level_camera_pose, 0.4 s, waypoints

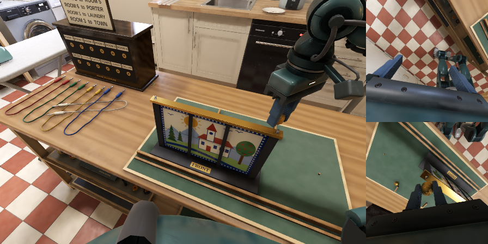R 218 279 292, 0 100 0, -89 0 -46, 26. L -420 203 128, 0 100 0, 98 0 19, 110. Base. Head -11 45. Camera 1338, 0 71 71, 100 0 0
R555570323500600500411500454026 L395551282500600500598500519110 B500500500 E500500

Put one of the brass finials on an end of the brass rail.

R555570321500600500411500454000 E501500
